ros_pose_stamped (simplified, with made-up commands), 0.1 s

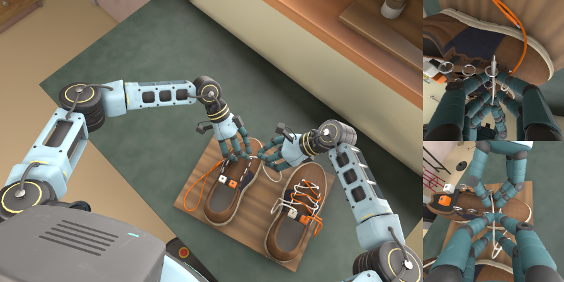R 473 -63 129, -29 61 -74, 95 14 -26, 0, tips 19 -4 133, 19 7 133, -19 6 133, -19 -6 133. L 457 6 112, -28 -62 -74, 87 16 -46, 10, tips 18 13 131, 19 -13 131, -19 -13 132, -19 13 132. Base. Camera 149 -127 1025, 31 23 -92, 48 -88 -6
right_pose: {position: {x: 0.4732, y: -0.0634, z: 0.1295}, orientation: {x: -0.642, y: -0.675, z: -0.129, w: 0.339}}
right_gripper: {position: 0.0000}
right_thumb: {thumb_x: 0.0186, thumb_y: -0.0041, thumb_z: 0.1327}
right_index: {index_x: 0.0186, index_y: 0.0075, index_z: 0.1332}
right_middle: {middle_x: -0.0186, middle_y: 0.0059, middle_z: 0.1328}
right_ring: {ring_x: -0.0186, ring_y: -0.0059, ring_z: 0.1329}
left_pose: {position: {x: 0.4566, y: 0.0064, z: 0.1122}, orientation: {x: 0.543, y: 0.758, z: -0.355, w: 0.072}}
left_gripper: {position: 0.0104}
left_thumb: {thumb_x: 0.0183, thumb_y: 0.0134, thumb_z: 0.1308}
left_index: {index_x: 0.0186, index_y: -0.0132, index_z: 0.1310}
left_middle: {middle_x: -0.0186, middle_y: -0.0125, middle_z: 0.1315}
left_ring: {ring_x: -0.0186, ring_y: 0.0131, ring_z: 0.1316}
base: {forward: 0.0000, left: 0.0000, turn_left: 0.000}

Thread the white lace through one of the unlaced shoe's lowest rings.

right_pose: {position: {x: 0.4725, y: -0.0615, z: 0.1287}, orientation: {x: -0.642, y: -0.675, z: -0.129, w: 0.339}}
right_thumb: {thumb_x: 0.0186, thumb_y: 0.0023, thumb_z: 0.1297}
right_index: {index_x: 0.0186, index_y: -0.0018, index_z: 0.1291}
right_middle: {middle_x: -0.0186, middle_y: -0.0021, middle_z: 0.1292}
right_ring: {ring_x: -0.0186, ring_y: 0.0021, ring_z: 0.1292}
left_pose: {position: {x: 0.4623, y: 0.0076, z: 0.1243}, orientation: {x: 0.543, y: 0.758, z: -0.353, w: 0.072}}
left_gripper: {position: 0.0105}
left_thumb: {thumb_x: 0.0183, thumb_y: 0.0136, thumb_z: 0.1310}
left_index: {index_x: 0.0186, index_y: -0.0136, index_z: 0.1309}
left_middle: {middle_x: -0.0186, middle_y: -0.0120, middle_z: 0.1312}
left_ring: {ring_x: -0.0186, ring_y: 0.0132, ring_z: 0.1315}
